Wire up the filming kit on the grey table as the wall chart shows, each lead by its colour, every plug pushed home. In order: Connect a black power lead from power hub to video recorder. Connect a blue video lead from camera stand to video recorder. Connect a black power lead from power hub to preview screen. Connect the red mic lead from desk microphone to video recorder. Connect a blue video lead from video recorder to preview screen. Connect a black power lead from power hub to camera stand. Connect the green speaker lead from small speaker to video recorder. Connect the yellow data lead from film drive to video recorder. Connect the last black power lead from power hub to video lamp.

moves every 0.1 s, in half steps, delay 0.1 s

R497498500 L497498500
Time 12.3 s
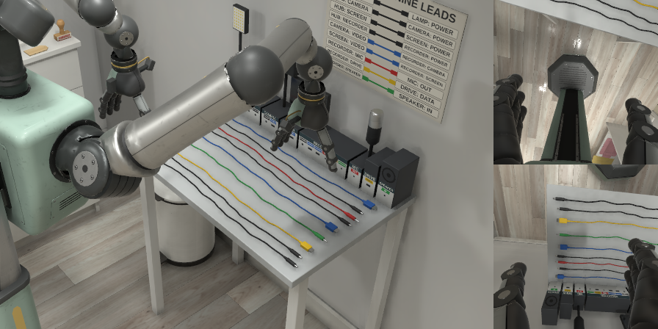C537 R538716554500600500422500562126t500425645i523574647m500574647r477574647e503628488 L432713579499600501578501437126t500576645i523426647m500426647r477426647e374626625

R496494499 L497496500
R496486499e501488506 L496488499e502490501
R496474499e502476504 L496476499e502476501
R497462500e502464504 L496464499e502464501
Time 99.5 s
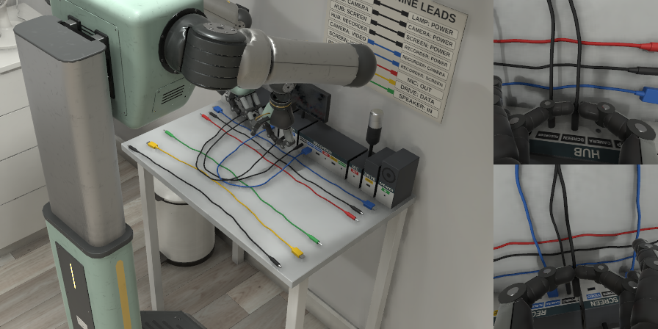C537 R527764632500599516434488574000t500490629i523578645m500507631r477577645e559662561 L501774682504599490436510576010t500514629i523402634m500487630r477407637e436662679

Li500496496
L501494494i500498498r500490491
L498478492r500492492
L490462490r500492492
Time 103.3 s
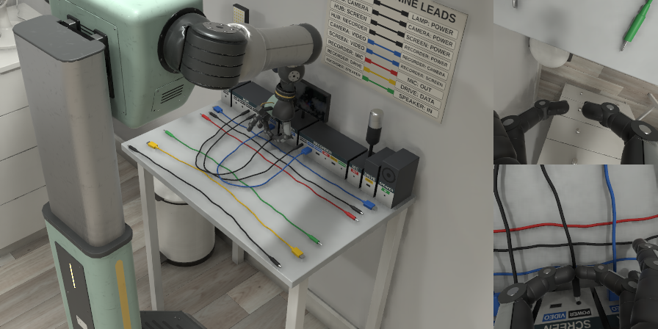C537 R524774650482598495434491575000t500490629i523578645m500507631r477578645e533665589 L436767687490598519444510417014t500517629i523397629m500485631r477398630e382658686

R505500503
R503502502500502500500
R503502499
R503500499
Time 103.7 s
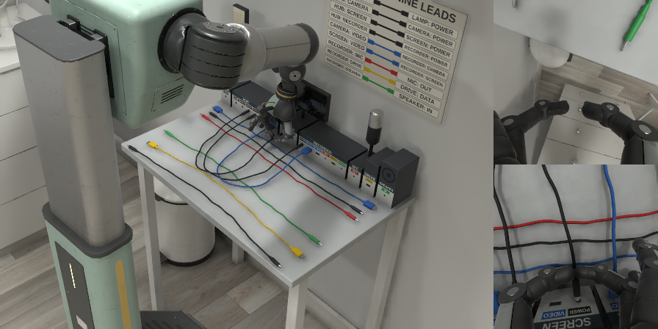C537 R525774651482598495435492576000t500490629i523578645m500507631r477578645e531665590 L436767687490598519444510417014t500517629i523397629m500485631r477398630e382658686

R504500500
R506498501
R506496501t500508495m500488492
Rt500509494m500486490
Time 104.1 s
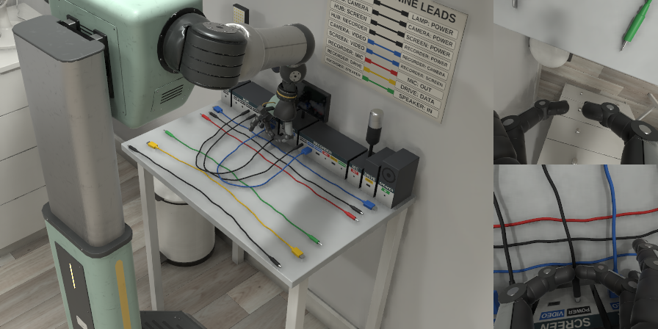C537 R526775652481598495435492576000t500490629i523578645m500507631r477578645e528666591 L436767687490598519444510417014t500517629i523397629m500485631r477398630e382658686

R505496499t500510493m500484489
Rt500511492m500482487
Rt500513492m500481486
R505498499502500497500t500513491m500480485
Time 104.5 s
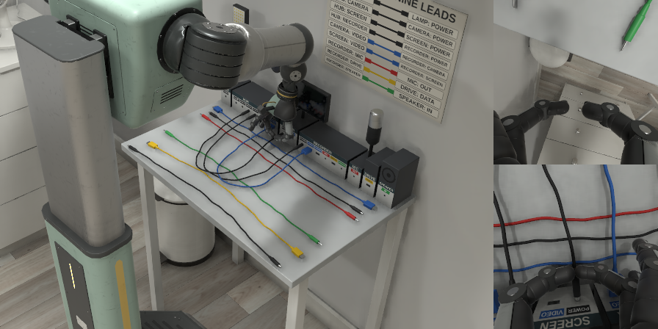C537 R526774652481598495435492576000t500490629i523578645m500507631r477578645e528666591 L436767687490598519444510417014t500517629i523397629m500485631r477398630e382658686

R506498497508500493500
R507494500514498487500m500479485
R507494500518498485500
R508494502518498485500
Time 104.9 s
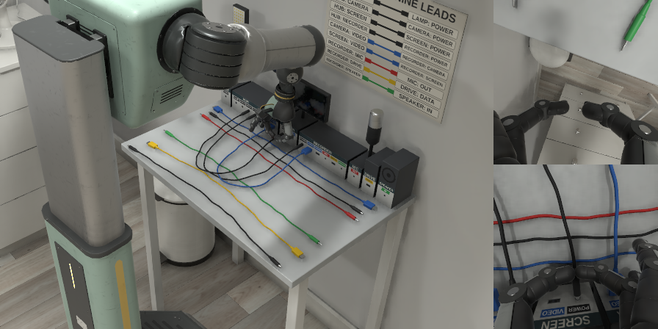C537 R526775652489599503433491574000t500490630i523578645m500507632r477578645e537665586 L436767687490598519444510417014t500517629i523397629m500485631r477398630e382658686

R511492504512500491500
R516490509
R518490513
R521492516
